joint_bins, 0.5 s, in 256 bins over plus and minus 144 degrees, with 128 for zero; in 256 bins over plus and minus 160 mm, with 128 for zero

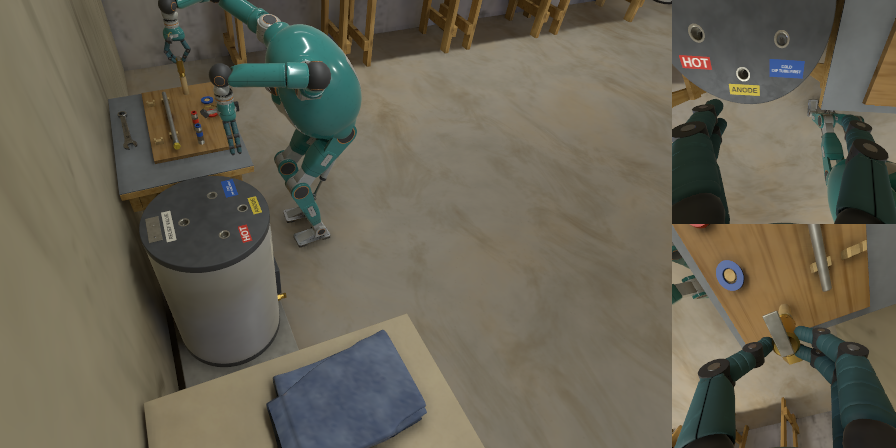R joints 120 88 -77 104 107 -95 63, 493 -309 974, 1 0 -100, 94 -33 0, 20, tips 0 -19 144, 12 19 146, -12 18 146. L joints 29 127 5 99 -55 90 -72, 424 428 1029, 0 0 -100, 0 -100 0, 126, tips 0 75 145, 12 -74 147, -12 -74 147. Torso joints 378. Base. Camera 611 1774 2001, -28 -63 -73, -93 38 3

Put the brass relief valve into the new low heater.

134 127 129 123 131 121 127 11 128 128 128 128 128 128 128 128 128 128 128 128 128 128 128 128 255 128 128 128 128 128 128 128 128 128 128 128 128 128
